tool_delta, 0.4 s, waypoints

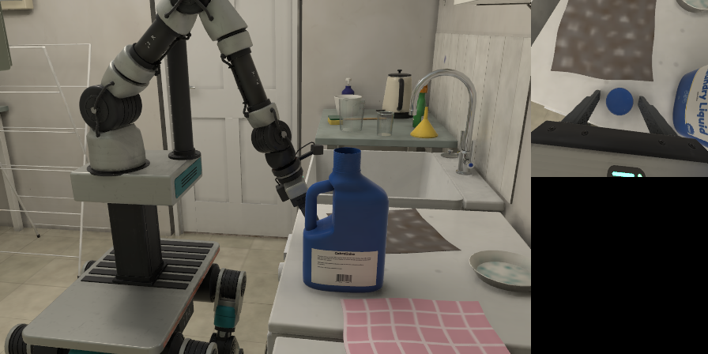R 125 480 1012, 43 90 2, 5 0 -100, 90. Camera 504, -1 31 95, 100 2 0

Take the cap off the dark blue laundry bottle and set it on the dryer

R512500438499499501500
